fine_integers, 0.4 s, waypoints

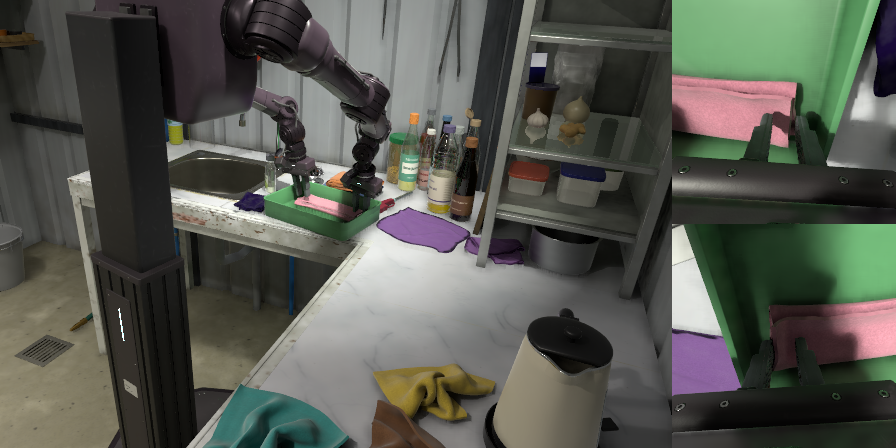R 604 -113 45, 16 11 -98, -1 99 11, 24. L 605 112 44, 16 -11 -98, 2 99 -11, 24. Camera -683 -862 676, 76 50 -42, 56 -83 5
60448,-11251,4473,-61,29796,1626,2363,60513,11209,4440,157,29766,-1673,2401

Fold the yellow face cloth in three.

58300,-11179,11338,474,29849,598,2363,58430,11195,11274,45,29813,-563,2401
